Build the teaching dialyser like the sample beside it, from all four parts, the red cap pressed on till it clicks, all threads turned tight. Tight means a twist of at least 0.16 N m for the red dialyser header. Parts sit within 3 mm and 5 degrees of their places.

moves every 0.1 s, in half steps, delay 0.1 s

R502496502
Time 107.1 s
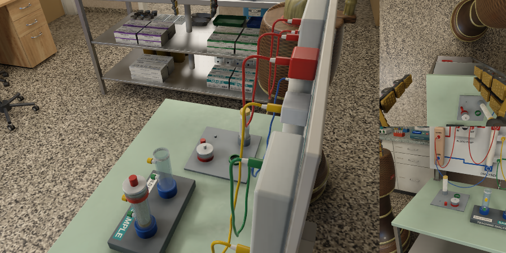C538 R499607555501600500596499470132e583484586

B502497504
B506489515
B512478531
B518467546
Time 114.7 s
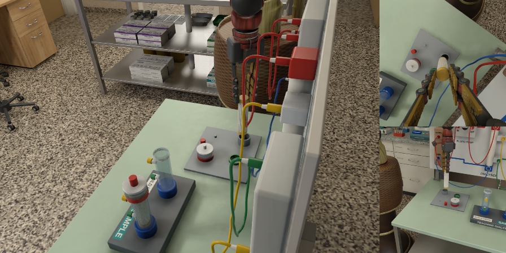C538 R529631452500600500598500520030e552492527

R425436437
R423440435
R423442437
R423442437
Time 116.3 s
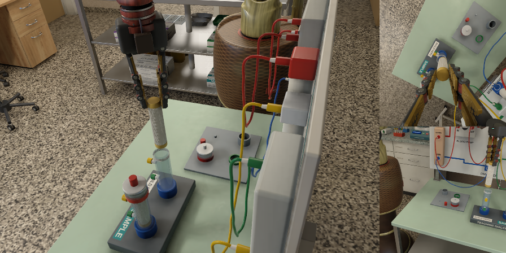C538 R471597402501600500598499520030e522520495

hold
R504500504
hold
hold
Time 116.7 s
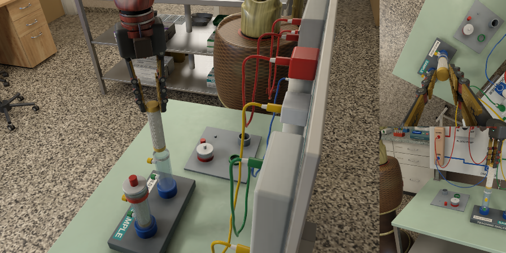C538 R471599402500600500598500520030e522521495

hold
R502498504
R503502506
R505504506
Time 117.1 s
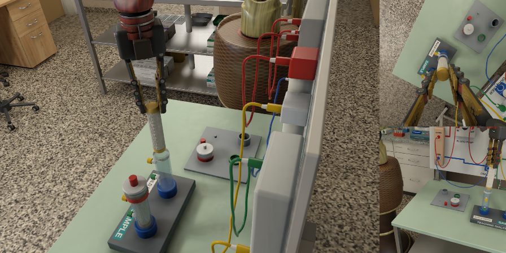C538 R471599402500600500598500520030e522522494

R503504506
R502504504
R502506504
R502506504
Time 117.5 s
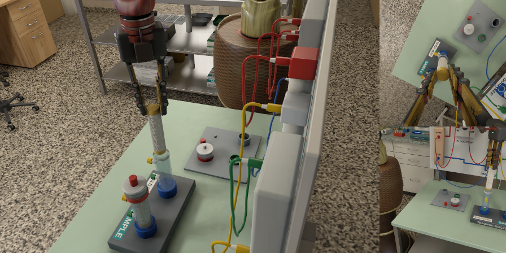C538 R471601402500600500598500520030e522522495

R502506504
R502506504
R502506504
R502504504
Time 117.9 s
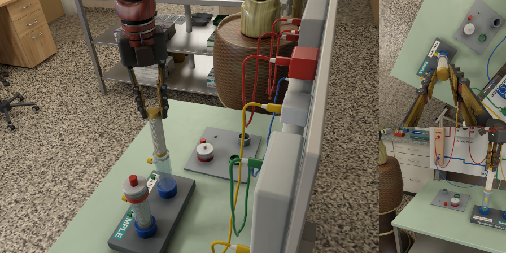C538 R471603402500600500598500520030e522522494

hold
hold
hold
hold
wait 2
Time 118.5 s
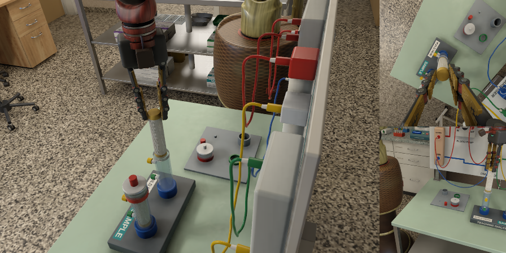C538 R471604402500600500598500520030e522522494

R505494506
hold
hold
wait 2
R502524504
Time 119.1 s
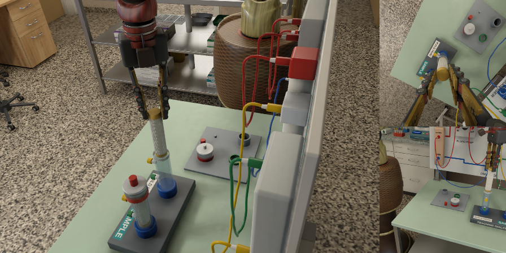C538 R471604402500600499598500520030e522521495

R502552504
R502578502
R502580502
R502576502
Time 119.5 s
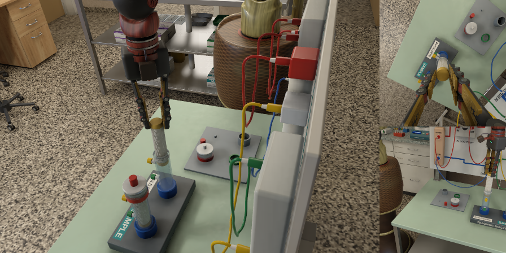C538 R471613402500600500598500520030e521524494

R502568504500500500500
R502552504
R502542504
R502528504
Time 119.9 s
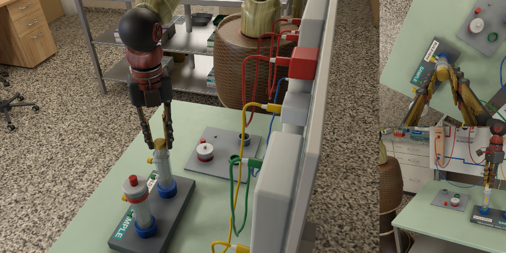C538 R471628402500600500598500520030e520529491

R502518504
hold
hold
R502496502
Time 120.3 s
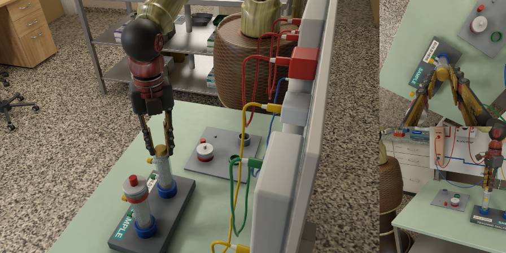C538 R471632402500600500598500520030e520530490

hold
hold
hold
hold
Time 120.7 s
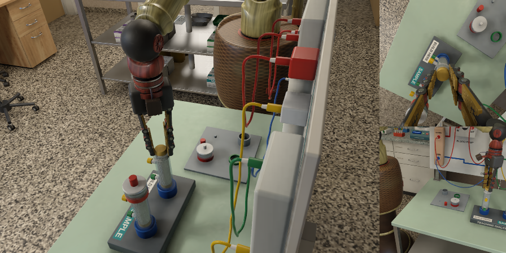C538 R471632402500600500598500520030e519531490

R502496504498500500515
hold
hold
hold
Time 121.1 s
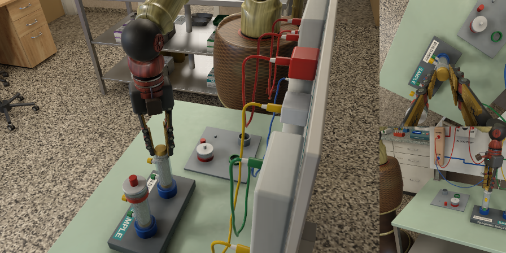C538 R471632402500600500598500520030e520530491

hold
hold
hold
hold
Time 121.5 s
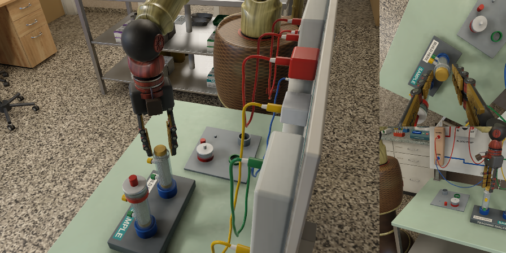C538 R471632402500600500598500520045e520530491

R500488504500500500513
R502466504
R509444507
R526440517
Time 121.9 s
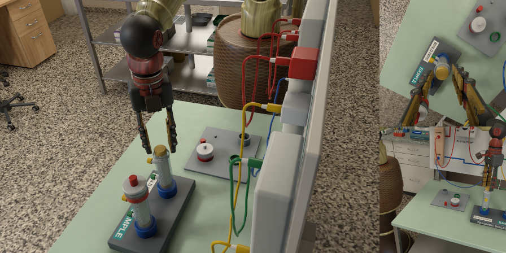C538 R471629402500600500598500520046e520529491

R545458532
R569490545
R581516550
R586538554
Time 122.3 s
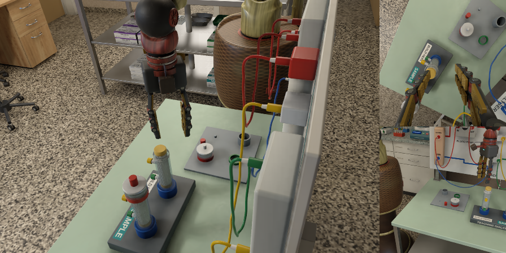C538 R481623408500600499598500520058e525519497

R584548552
R579556550
R577560548
R575564549
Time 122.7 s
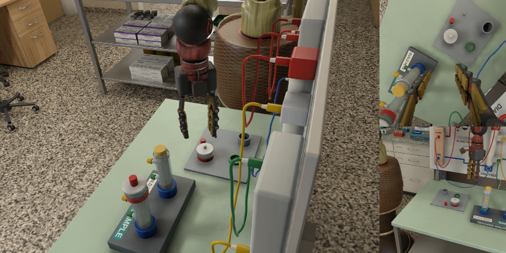C538 R498634418500600499598501520058e533512502

R573568547
R569570545
R567574542
R562578540
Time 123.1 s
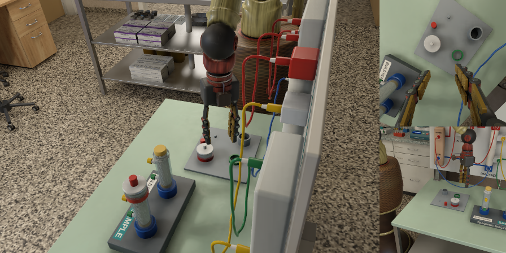C538 R512649427500600500598500520058e539511503

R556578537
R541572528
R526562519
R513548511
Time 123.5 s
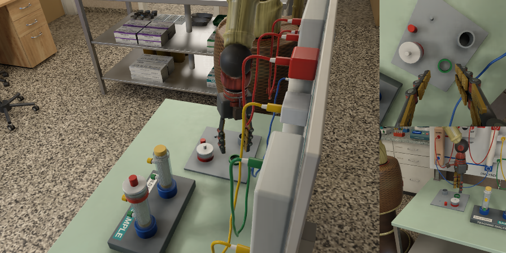C538 R522665433500600500598500520058e542515500

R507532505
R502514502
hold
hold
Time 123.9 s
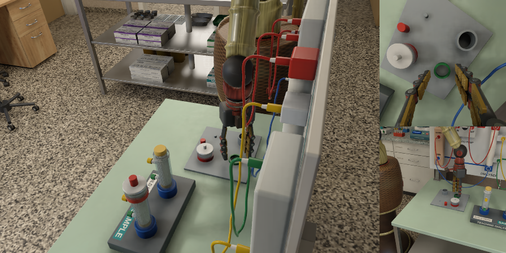C538 R523671434500600500598500520058e542520497

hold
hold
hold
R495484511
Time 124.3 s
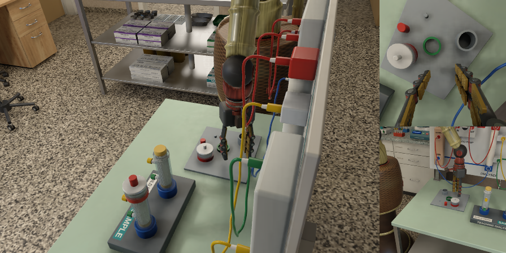C538 R523671434500600500598500520058e542520497

R490476519
R490484519
R497504512
R500512504
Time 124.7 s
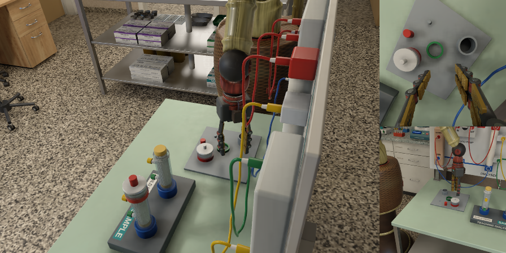C538 R521669437500600499598500520058e541517500

hold
hold
hold
hold
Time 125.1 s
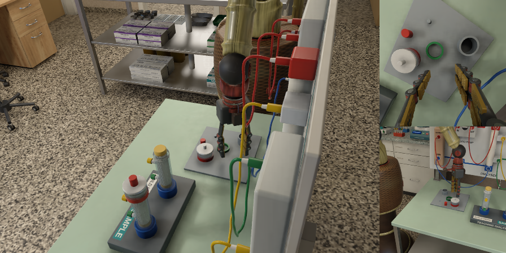C538 R521670436500600500598500520058e541519499

R499480506500514500500
R497468508500530500500
R491460515500538500500
R488468525500538500500
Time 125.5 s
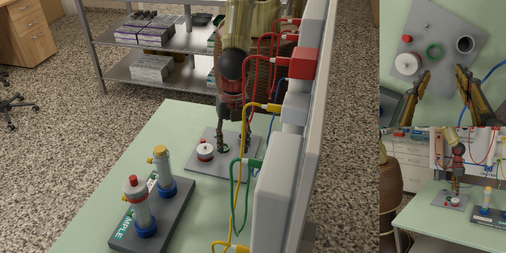C538 R520667437500600500600500507058e541516500

R485474532500536500500
R483484534500536500500
R483494534500538500500
R483504534500538500500
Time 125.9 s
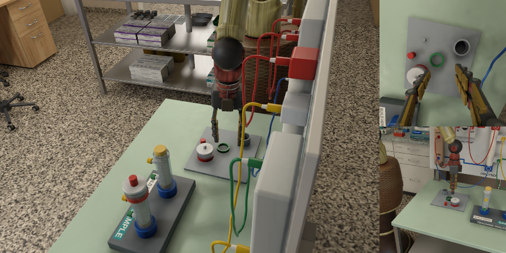C538 R517663443500600500598500481058e540512505

R485516528500538500500
R490524521500534500500
R495530513500526500500
R501528506500516500500
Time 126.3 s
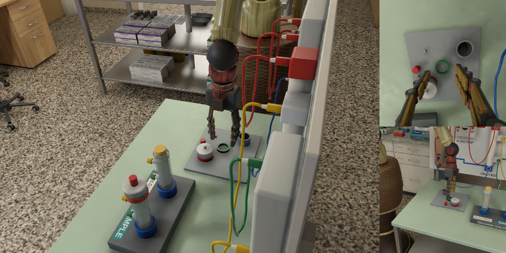C538 R514667448500600500590500457058e538513506

R502516504500508500500
R502504504
hold
hold
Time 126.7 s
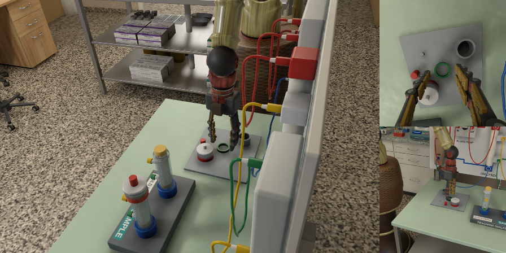C538 R514670448500600500588500452058e537515504

R500496502
hold
hold
R500498500
hold
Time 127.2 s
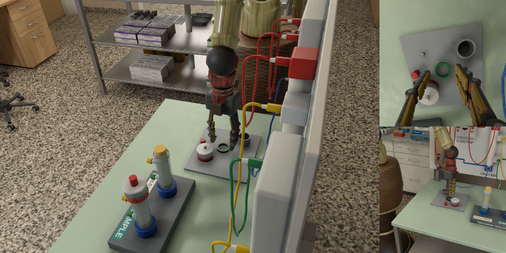C538 R514670448500600500588500453058e537515504

hold
hold
R502508502
R502518502
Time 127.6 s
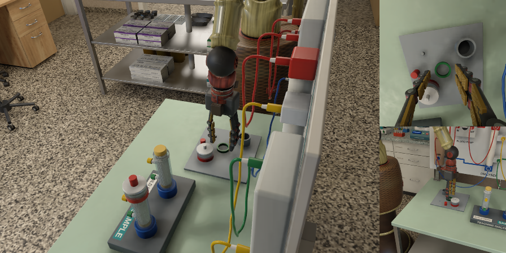C538 R514670448500600500588500453058e537515504

R502522502
R500516500
hold
R502500504
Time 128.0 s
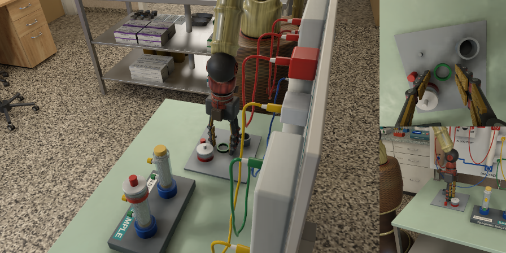C538 R514675448500600500588500453058e536518502

hold
R502496504500500500479
hold
hold
hold
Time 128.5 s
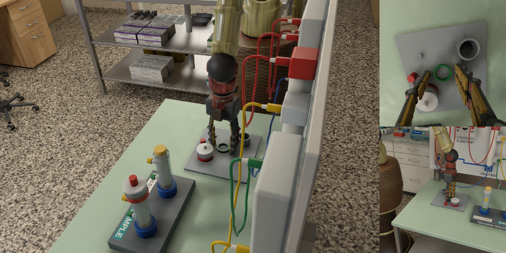C538 R514675448500600500588500453058e536518502

hold
hold
hold
hold
hold
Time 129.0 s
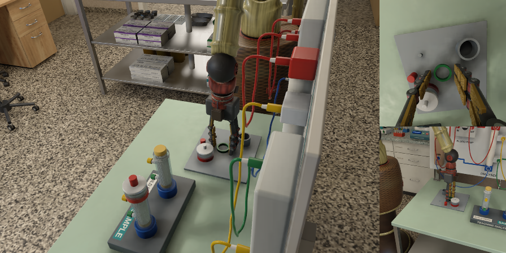C538 R514675448500600500588500453052e536518502

hold
hold
hold
R500496502500500500495
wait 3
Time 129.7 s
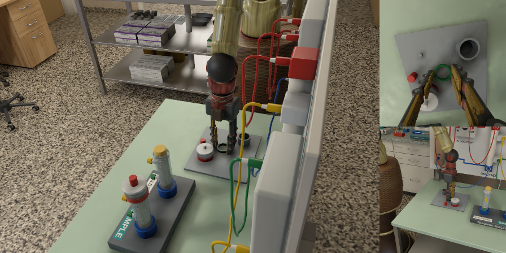C538 R514675448500600500588500453041e536519502

hold
hold
hold
R498466498
R493434493
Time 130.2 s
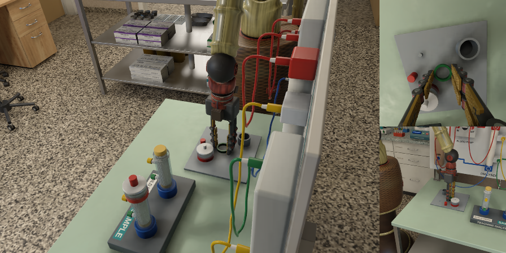C538 R514675448500600500588500453041e536518502

R479408476
R466406465
R455410452
R448414447
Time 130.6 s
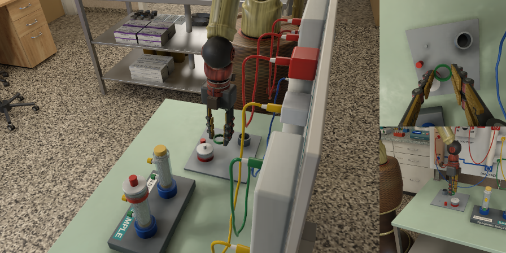C538 R510660444500600500588500453041e537511507

R446418443
R446418443
R446422441
R444426439
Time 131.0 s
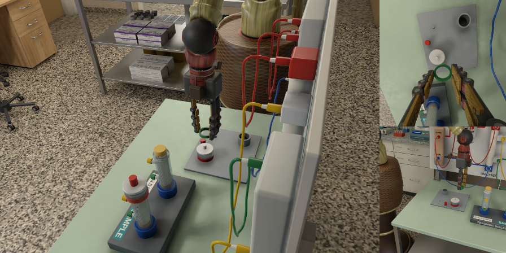C538 R499644432501600500588500453041e534510507

R439428438
R437432436
R437436434
R439444434
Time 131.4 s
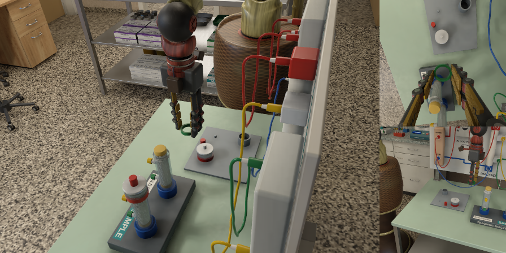C538 R487630419501600501588500453041e529513503

R441458438498500502500
R448474445
R462500460
R477522476
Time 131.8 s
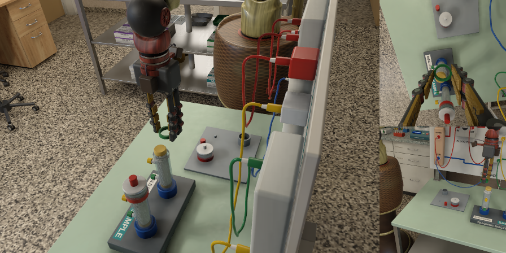C538 R474621406500600501588500453041e523523495

R491530491
R498520500
R502508502
R502500504
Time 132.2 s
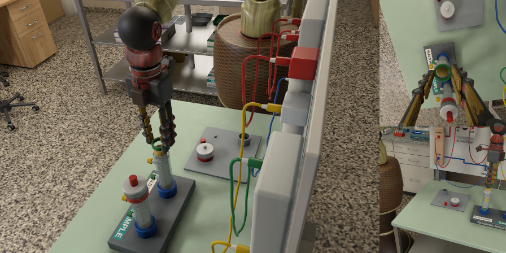C538 R471626402500600500588500453041e520529491

hold
hold
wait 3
R505496506
hold
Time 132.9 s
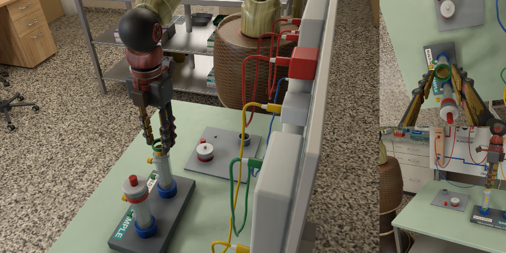C538 R471627402500600500588500453041e520529491

hold
hold
hold
R500496502
R500498502
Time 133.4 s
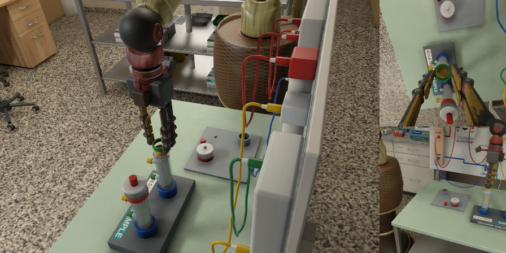C538 R471627402500600500588500453041e520528491

R500500502
R500502502
R500502502
R502504504
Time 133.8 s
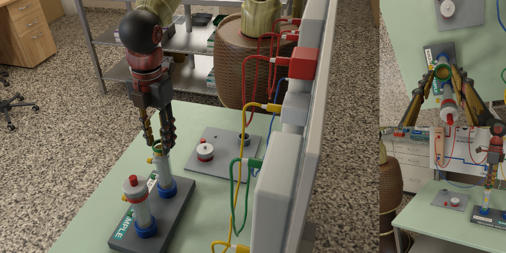C538 R471628402500600500588500453041e520529491

R502506504
R502506504
R502506502
R502506502
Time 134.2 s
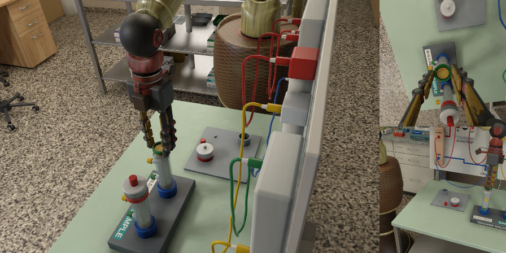C538 R471630402500600500588500453041e520530491

R502506504
R502506504
R502504504500500500510
hold
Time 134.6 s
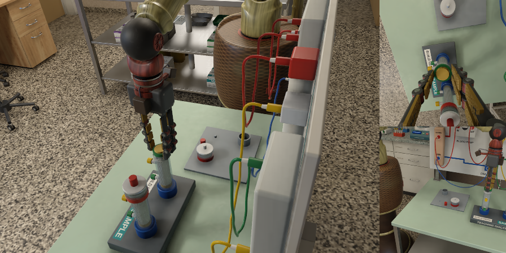C538 R471632402500600500588500453041e520530491

R502498504
hold
hold
hold
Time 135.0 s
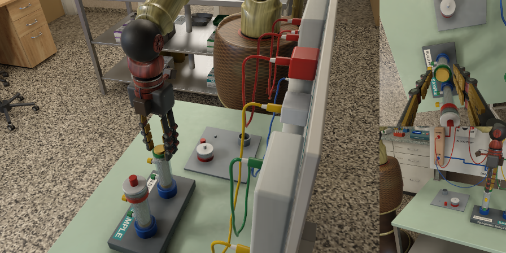C538 R471632402500600500588500453051e520531490

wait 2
R502472504500500500520
R507450507
R519452524
R533478549
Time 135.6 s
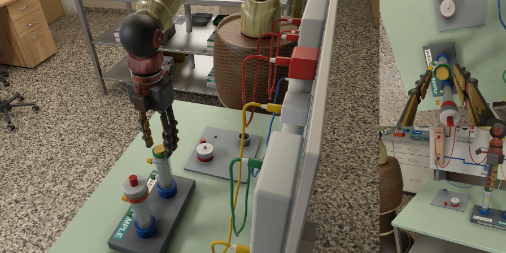C538 R471628402500600500588500453051e520529491

R547510568
R556528577
R560548580
R558554579
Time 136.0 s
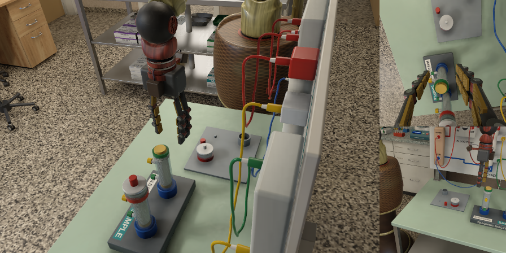C538 R478628412500600500588500453062e525517499

R554560577
R552562575
R549566571
R547568566
